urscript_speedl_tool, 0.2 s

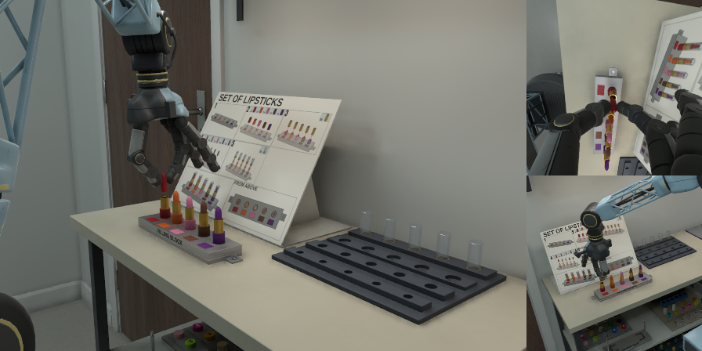R -204 214 1025, 6 100 5, 75 -7 65, 8, tips 0 -17 176, 30 106 171, 0 14 178, -30 107 170. Camera 327, 0 21 98, 100 0 0

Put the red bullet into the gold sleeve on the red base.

speedl(in_tool([0.001, -0.002, 0.027, 0.00, 0.00, 0.00]), a=5)
rq_move(255)
set_thumb([0.000, 0.000, 0.000])
set_index([0.000, 0.000, 0.000])
set_middle([0.000, 0.000, 0.000])
set_ring([0.000, 0.000, 0.000])
